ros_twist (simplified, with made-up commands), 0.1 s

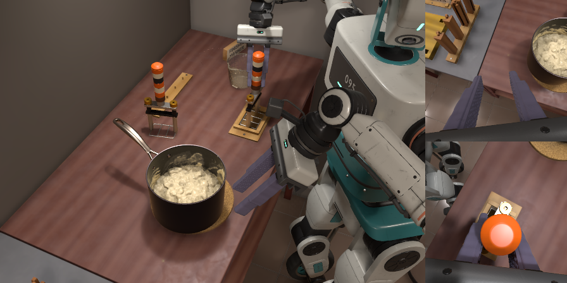R 253 -329 166, 10 36 -93, 97 -26 0, 29. L 433 197 303, 56 -9 -83, -17 -99 0, 44. Base. Camera 587 686 941, -14 -71 -69, -98 19 0

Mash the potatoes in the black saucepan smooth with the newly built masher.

right_twist: {linear: {x: 0.008, y: 0.004, z: 0.193}, angular: {x: 0.00, y: 0.00, z: 0.00}}
right_gripper: {position: 0.000}
left_twist: {linear: {x: 0.000, y: 0.000, z: 0.000}, angular: {x: 0.00, y: 0.00, z: 0.00}}
left_gripper: {position: 0.044}
cmd_vel: {linear: {x: 0.000, y: 0.000}, angular: {z: 0.00}}
